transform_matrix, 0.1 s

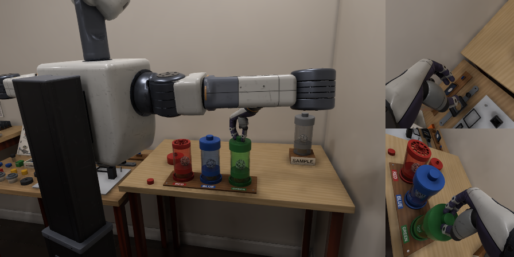R 470 -265 1027, 1 -1 -100, 50 87 0, 22, tips 15 23 124, 24 58 125, 5 62 124, -10 43 56, -22 41 51. L 465 391 1093, 1 0 -100, -100 0 -1, 32, tips 15 -24 124, 24 -70 125, 6 -70 125, -10 -40 66, -22 -39 60. Base. Camera -495 -608 1391, 83 48 -30, 48 -87 -5
right matrix: -0.868 0.497 0.010 0.470 0.496 0.868 -0.010 -0.265 -0.014 -0.004 -1.000 1.027; gripper: 0.022; thumb: 0.015 0.023 0.124; index: 0.024 0.058 0.125; middle: 0.005 0.062 0.124; ring: -0.010 0.043 0.056; little: -0.022 0.041 0.051
left matrix: -0.003 -1.000 0.013 0.465 -1.000 0.003 0.000 0.391 0.000 -0.013 -1.000 1.093; gripper: 0.032; thumb: 0.015 -0.024 0.124; index: 0.024 -0.070 0.125; middle: 0.006 -0.070 0.125; ring: -0.010 -0.040 0.066; little: -0.022 -0.039 0.060
base: 0.000 0.000 0.000

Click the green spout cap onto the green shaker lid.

right matrix: -0.868 0.497 0.003 0.470 0.497 0.868 -0.003 -0.266 -0.004 -0.001 -1.000 1.026; gripper: 0.031; thumb: 0.015 0.018 0.124; index: 0.024 0.068 0.125; middle: 0.005 0.069 0.124; ring: -0.010 0.042 0.057; little: -0.021 0.041 0.052
left matrix: -0.003 -1.000 0.012 0.467 -1.000 0.003 0.001 0.390 -0.001 -0.012 -1.000 1.093; gripper: 0.031; middle: 0.006 -0.071 0.125; little: -0.021 -0.039 0.060
